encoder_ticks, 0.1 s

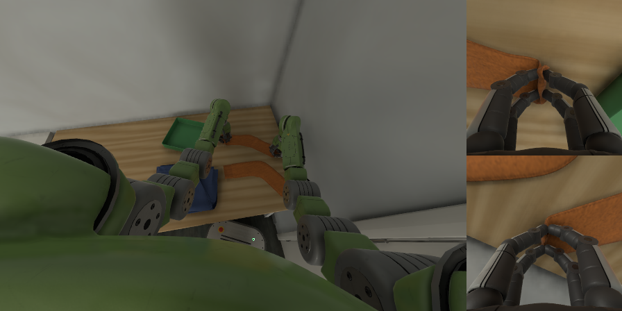R joints -10 25 12 57 140 114 95, 585 -115 17, 2 -4 -100, 54 84 -2, 0, tips 19 0 147, 18 13 146, -18 5 148, -18 -4 147. L joints 2 24 20 47 36 -111 -27, 599 214 17, 0 0 -100, -48 88 0, 0, tips 18 2 147, 18 -13 147, -18 -12 147, -18 3 148. Torso joints 743. Base. Camera 96 17 791, 46 12 -88, 26 -97 0
1930,2329,2184,2701,3642,3348,3133,0,19,0,147,18,13,146,-18,5,148,-18,-4,147,2068,2324,2271,2586,2455,786,1737,0,18,2,147,18,-13,147,-18,-12,147,-18,3,148,743,0,0,2048

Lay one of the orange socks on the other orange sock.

1925,2335,2179,2694,3644,3340,3141,0,19,27,127,18,-26,121,-18,-35,117,-18,35,118,2064,2331,2266,2579,2453,791,1739,0,18,-27,128,18,28,120,-18,29,120,-18,-36,117,742,0,0,2048
